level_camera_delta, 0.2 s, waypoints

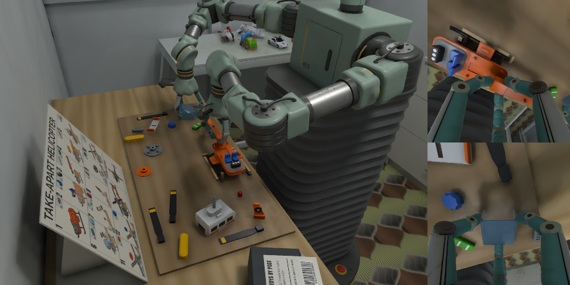R -96 654 1116, 0 100 0, 53 0 85, 64, tips 0 -40 146, 36 20 146, -34 20 147. L 28 596 866, -1 100 0, -98 -1 18, 25, tips 0 20 147, 17 -10 146, -18 -11 147. Base. Camera 686, 1 58 81, 100 -2 0

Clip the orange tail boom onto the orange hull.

R500500500500500500485t500506499i494495498m507496499 L503504502501497499485t500495498i494503498m507506496 B500500500
